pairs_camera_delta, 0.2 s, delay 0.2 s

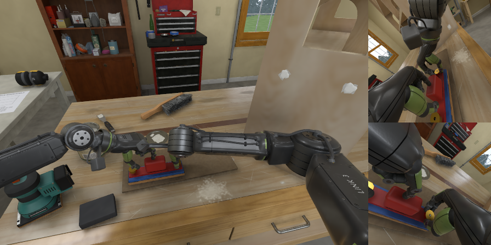R -30 144 637, -2 81 59, -5 -59 80, 16, tips 12 32 123, 24 60 125, 6 67 126, -10 42 56, -22 42 51. L -131 130 588, 21 72 67, -83 49 -27, 26, tips 15 -19 124, 15 -76 125, 6 -43 74, -10 -40 66, -22 -39 59. Base. Head -12 36. Camera 553, 0 -81 -59

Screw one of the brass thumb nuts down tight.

R: position x=+3 y=+0 z=+1 rotation rx=-0.3 ry=+0.5 rz=+0.0 grip=+8 thumb thumb_x=+0 thumb_y=-5 thumb_z=+0 index index_x=+0 index_y=+5 index_z=+0 middle middle_x=+0 middle_y=+5 middle_z=+0 ring ring_x=+0 ring_y=-1 ring_z=+1 little little_x=+0 little_y=-1 little_z=+1 | L: position x=-2 y=+11 z=+6 rotation rx=-1.2 ry=-1.0 rz=+1.3 grip=-15 thumb thumb_x=+0 thumb_y=+1 thumb_z=+0 index index_x=+1 index_y=+9 index_z=+0 middle middle_x=+0 middle_y=+0 middle_z=+0 ring ring_x=+0 ring_y=+0 ring_z=+0 little little_x=+1 little_y=+0 little_z=+0 | base forward=+0 left=+0 turn_left=+0.0
